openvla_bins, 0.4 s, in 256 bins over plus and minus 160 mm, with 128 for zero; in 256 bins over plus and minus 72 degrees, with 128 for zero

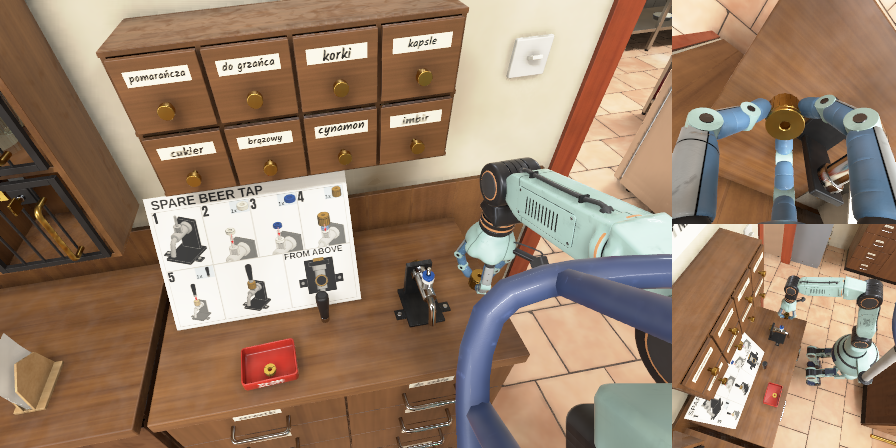R 300 111 798, 6 72 70, -95 26 -19, 29, tips 0 -22 146, 21 12 146, -19 11 146. Base. Camera 746, -6 -72 -69

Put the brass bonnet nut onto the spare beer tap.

99 82 77 126 102 103 26 128 129 128 126 127 128 130 127 128 128 128 128
